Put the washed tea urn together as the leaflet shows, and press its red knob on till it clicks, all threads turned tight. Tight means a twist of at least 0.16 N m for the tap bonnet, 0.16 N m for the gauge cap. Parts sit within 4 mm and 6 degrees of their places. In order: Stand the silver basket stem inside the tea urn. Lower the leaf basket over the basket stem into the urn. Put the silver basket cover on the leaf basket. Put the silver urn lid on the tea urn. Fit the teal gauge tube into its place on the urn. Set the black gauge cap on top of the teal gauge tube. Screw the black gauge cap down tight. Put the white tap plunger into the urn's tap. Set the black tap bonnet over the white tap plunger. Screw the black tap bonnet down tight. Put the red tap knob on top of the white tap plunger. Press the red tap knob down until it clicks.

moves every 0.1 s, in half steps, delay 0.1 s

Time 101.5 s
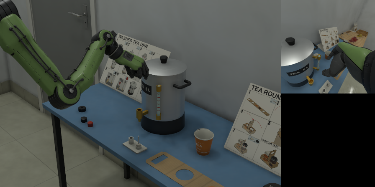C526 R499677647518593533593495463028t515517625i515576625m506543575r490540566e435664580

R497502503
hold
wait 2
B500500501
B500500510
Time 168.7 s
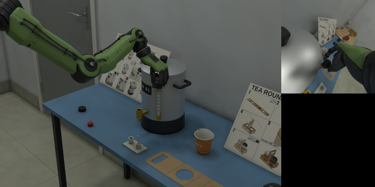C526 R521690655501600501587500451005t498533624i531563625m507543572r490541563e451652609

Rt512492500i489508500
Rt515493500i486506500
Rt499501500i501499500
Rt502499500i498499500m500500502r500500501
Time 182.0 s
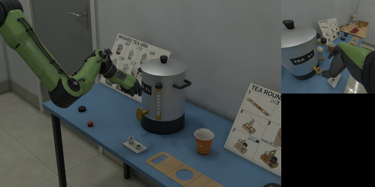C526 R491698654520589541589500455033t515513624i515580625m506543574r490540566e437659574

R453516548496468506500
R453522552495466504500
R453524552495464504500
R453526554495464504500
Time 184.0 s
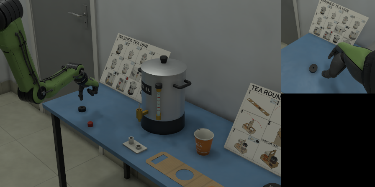C526 R433736716482597517569500573033t515513624i515580625m506543574r490540566e396679623

R489520510500496500500
hold
hold
hold
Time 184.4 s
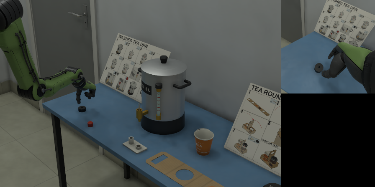C526 R432739717482597516567500574033t515513624i515580625m506543574r490540566e396679624

R497518503500498500500
R492534507
R489540510500498500500
R489540512500496500500
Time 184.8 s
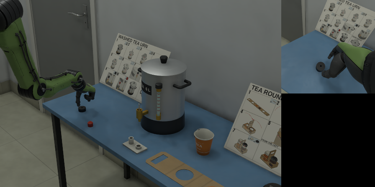C526 R430745718482597516566500575033t515513624i515580625m506543574r490540566e396678627

R491536510
R492528507500498500500
R494524506
R495520504500498500500
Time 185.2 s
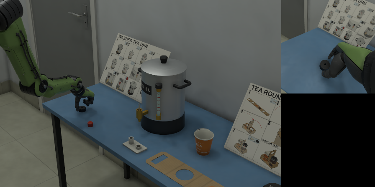C526 R428752720481597515565500576033t515513624i515580625m506543574r490540566e397676631

R497510503
hold
hold
hold
Rt500506500i500495500
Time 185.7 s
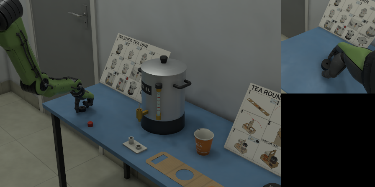C526 R428753721481597515564500577033t515514624i515580625m506543574r490540566e397676632

hold
Ri500495500
Rt500504500i500495500
Rt500503500i500495500
Rt500503500i500495500
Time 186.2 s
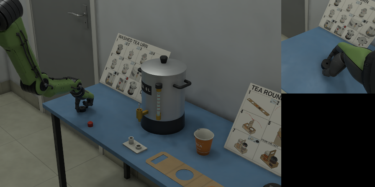C526 R428753721481597515564500577024t515520624i515574625m506543574r490540566e397676632

Rt500504500i500495500
Rt500504500i500498500
Rt500502499i501497499
Rt500506499i501493499m500500498r500500498
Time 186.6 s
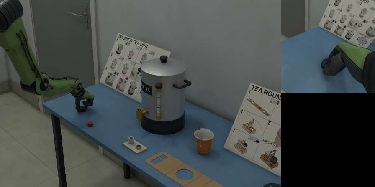C526 R428753721481597515564500577021t515522624i515571625m506543574r490540566e397676632

Rt501510498i502488498m500500497r500500497
Rt501511498i501489498m500500497
Rt501512498i501488498m500500497r500500497
R500500500m500500497r500500497
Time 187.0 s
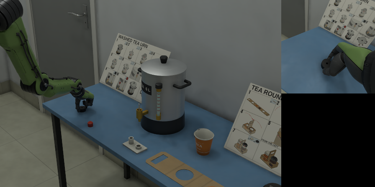C526 R428753721481597515564500577019t515522624i515570625m506543570r490540562e397676632

Rm500500497
Ri501489497m500500497r500500497
hold
Rm500500497r500501497
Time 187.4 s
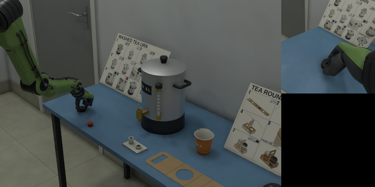C526 R428753721481597515564500577019t515522624i515570625m506543567r490540559e397676632

hold
R500490500m500500497
R500474500m500501498r500501499
R506458494500502500500
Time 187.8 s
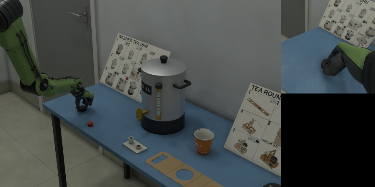C526 R428749720481597515564500577020t515522624i515570625m506544564r490541557e396676631

R516446484500506500500
R534440471500510500500m500501499r500501499
R553440458500516500500
R565446448500522500500
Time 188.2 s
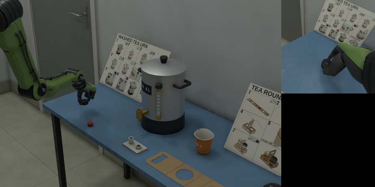C526 R437736713483597517572500570020t515522624i515570625m506545563r490543556e397679622

R569452442500526500500
R573454441500526500500
R573456441500528500500
R574458438500530500500
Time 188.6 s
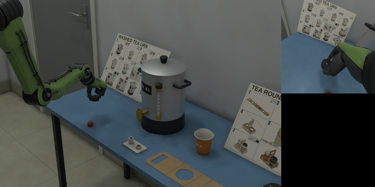C526 R453726700487597521585500553020t515522624i515570625m506545563r490543556e406679611

R576458438500532500500
R574460438500532500500
R574462438498534501500
R570464440498536501500
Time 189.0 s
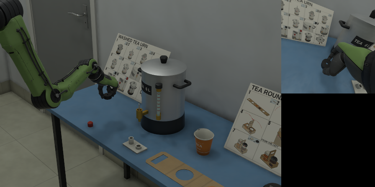C526 R467719688491597523594500533020t515522624i515570625m506545563r490543556e417676601

R567464443500536500500
R566468445499536498500
R563470449499534498500
R559472450499536498500
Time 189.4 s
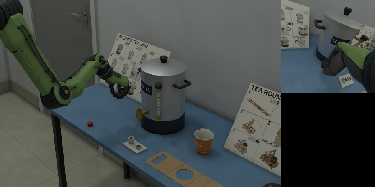C526 R482712676498597525600500507020t515522624i515570625m506545563r490543556e427671594

R556476453498536501500
R556480455498536501500
R557486457499534498500
R549498464499528498500
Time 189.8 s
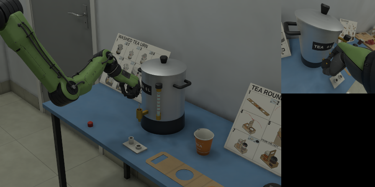C526 R494708667505597524598500480020t515522624i515570625m506545563r490543556e435666593

R537512472500518500500
R524514483500510500500
R510506492
hold
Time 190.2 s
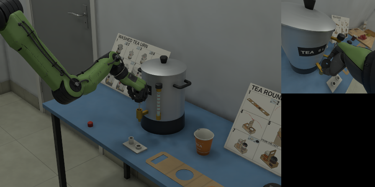C526 R500710663507597524596500471020t515522624i515570625m506545563r490543556e437665593

hold
hold
R500510500500496500500
R500520500502494499500
R500520500502494499500
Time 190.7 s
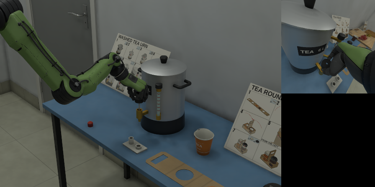C526 R500712663507597524596500473020t515522624i515570625m506545563r490543556e436665592

R499518498502496499500
R499522498502494499500
R500526500500492500500
R500530500500490500500
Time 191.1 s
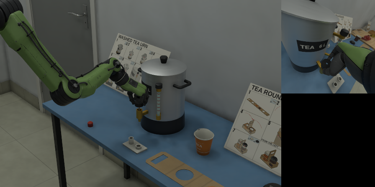C526 R500718662506597525598500479020t515522624i515570625m506545563r490543556e435666591

R500532500500490500500
R500526500500492500500
R500516500
R500508500500498500500t500512498
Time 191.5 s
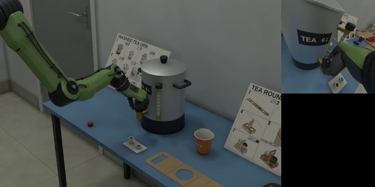C526 R500723663504597525599500483020t516522624i515569625m506545563r490543556e433667591

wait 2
Rt500506499i501494499m500500501r500500501
Rt500496500i500504500m500500502r500499502
Rt498495500i502504500m500500503r500499503
Rt491497500i508503500m500500503
